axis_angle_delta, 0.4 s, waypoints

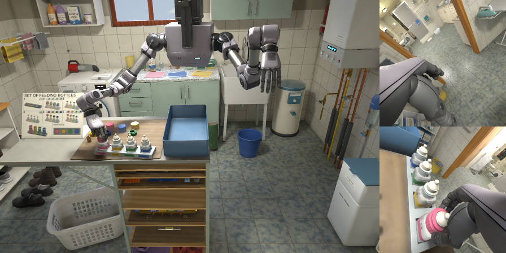R 518 -444 106, 0 0 -100, 62 78 0, 48, tips 15 16 124, 23 79 125, 5 78 125, -11 40 61, -27 37 56. L 593 425 471, 0 0 -100, -100 0 0, 96, tips 15 12 123, 26 -105 124, 5 -106 125, -16 -106 122, -40 -102 103. Base. Camera 1714 310 851, -87 -17 -47, -18 98 -3

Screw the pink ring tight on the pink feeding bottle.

right position: 0.0 0.1 -0.1; rotation: 0.00 0.01 -1.00 37.9; gripper: 3.3; thumb: 0.2 2.1 -0.4; index: -0.1 -1.2 -0.2; middle: 0.0 -1.1 -0.2; ring: 0.0 0.1 -0.4; little: 0.0 0.1 -0.3
left position: 0.0 0.0 0.0; thumb: 0.0 0.0 0.0; middle: 0.0 0.0 0.0
base: 0.0 0.0 0.0
